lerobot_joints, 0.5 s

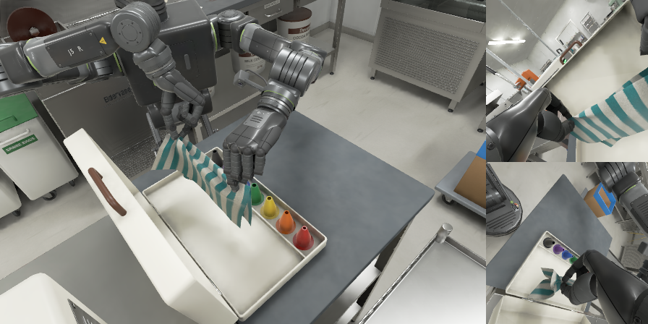R joints 126 25 -89 89 108 -85 -36, 494 -64 1083, 34 -40 -85, -6 90 -44, 0, tips 14 39 123, 17 54 124, 6 45 62, -10 43 56, -22 42 51. L joints 97 19 -59 63 91 -55 -25, 681 2 1085, 32 -32 -89, -42 80 -43, 0, tips 16 -39 123, 17 -54 125, 6 -45 62, -10 -43 56, -22 -42 50. Torso joints 208. Base. Camera 1027 -93 1508, -67 21 -72, 37 92 -8
{"right_j1.pos": 125.7, "right_j2.pos": 24.6, "right_j3.pos": -89.4, "right_j4.pos": 88.9, "right_j5.pos": 108.4, "right_j6.pos": -85.1, "right_j7.pos": -36.5, "right_grip.pos": 0, "right_thumb_x.pos": 14.4, "right_thumb_y.pos": 38.9, "right_thumb_z.pos": 122.6, "right_index_x.pos": 16.8, "right_index_y.pos": 53.6, "right_index_z.pos": 123.6, "right_middle_x.pos": 6.5, "right_middle_y.pos": 45.1, "right_middle_z.pos": 62.2, "right_ring_x.pos": -10.4, "right_ring_y.pos": 42.8, "right_ring_z.pos": 55.9, "right_little_x.pos": -22.0, "right_little_y.pos": 41.6, "right_little_z.pos": 50.9, "left_j1.pos": 96.6, "left_j2.pos": 19.1, "left_j3.pos": -59.4, "left_j4.pos": 62.6, "left_j5.pos": 91.4, "left_j6.pos": -55.3, "left_j7.pos": -25.2, "left_grip.pos": 0, "left_thumb_x.pos": 15.9, "left_thumb_y.pos": -38.6, "left_thumb_z.pos": 123.3, "left_index_x.pos": 16.9, "left_index_y.pos": -53.8, "left_index_z.pos": 124.8, "left_middle_x.pos": 6.4, "left_middle_y.pos": -44.8, "left_middle_z.pos": 62.4, "left_ring_x.pos": -10.1, "left_ring_y.pos": -43.4, "left_ring_z.pos": 55.7, "left_little_x.pos": -21.6, "left_little_y.pos": -41.9, "left_little_z.pos": 50.4, "t1.pos": 208.3, "forward.pos": 0.0, "left.pos": 0.0, "turn_left.pos": 0.0}

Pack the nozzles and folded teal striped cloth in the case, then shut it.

{"right_j1.pos": 125.3, "right_j2.pos": 34.3, "right_j3.pos": -92.6, "right_j4.pos": 92.2, "right_j5.pos": 104.0, "right_j6.pos": -85.2, "right_j7.pos": -43.3, "right_grip.pos": 0, "right_thumb_x.pos": 15.6, "right_thumb_y.pos": 45.5, "right_thumb_z.pos": 120.4, "right_index_x.pos": 17.3, "right_index_y.pos": 48.1, "right_index_z.pos": 121.6, "right_middle_x.pos": 6.5, "right_middle_y.pos": 44.4, "right_middle_z.pos": 63.1, "right_ring_x.pos": -10.6, "right_ring_y.pos": 43.1, "right_ring_z.pos": 55.7, "right_little_x.pos": -21.4, "right_little_y.pos": 41.0, "right_little_z.pos": 51.4, "left_j1.pos": 95.9, "left_j2.pos": 6.2, "left_j3.pos": -60.0, "left_j4.pos": 50.7, "left_j5.pos": 87.5, "left_j6.pos": -46.1, "left_j7.pos": -27.9, "left_grip.pos": 0, "left_thumb_x.pos": 16.6, "left_thumb_y.pos": -47.6, "left_thumb_z.pos": 120.3, "left_index_x.pos": 18.1, "left_index_y.pos": -45.1, "left_index_z.pos": 121.6, "left_middle_x.pos": 6.3, "left_middle_y.pos": -44.9, "left_middle_z.pos": 62.9, "left_ring_x.pos": -10.2, "left_ring_y.pos": -43.7, "left_ring_z.pos": 55.5, "left_little_x.pos": -20.9, "left_little_y.pos": -41.1, "left_little_z.pos": 51.1, "t1.pos": 207.9, "forward.pos": -0.1, "left.pos": 0.0, "turn_left.pos": 0.0}
